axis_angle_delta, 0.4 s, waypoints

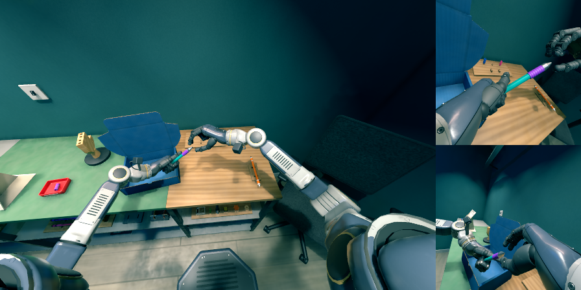R 500 51 1053, -3 74 -67, 58 56 59, 21, tips 15 29 124, 24 65 125, 6 65 126, -10 41 66, -21 39 58. L 479 120 919, -19 -85 -49, -98 18 7, 0, tips 54 -100 78, 23 -46 56, 5 -43 52, -13 -41 46, -28 -38 46. Base. Head -5 48. Camera 112 -6 1482, 67 -6 -74, -9 -100 0

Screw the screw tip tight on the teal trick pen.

right position: -0.4 -2.8 3.4; rotation: -0.51 -0.85 0.17 4.0; gripper: 2.1; thumb: 0.0 0.0 0.0; index: 0.0 0.1 0.0; middle: 0.0 0.1 0.0; ring: 0.0 0.0 0.0; little: 0.1 0.0 0.1
left position: 0.0 -0.3 0.2; rotation: -0.41 0.90 -0.12 2.1; thumb: 0.0 0.0 0.0; index: 0.0 -0.1 -0.1; middle: 0.0 -0.2 0.1; ring: 0.0 -0.2 0.0; little: 0.0 -0.1 0.0
base: 0.0 0.0 0.0
head: 0.1 -0.1
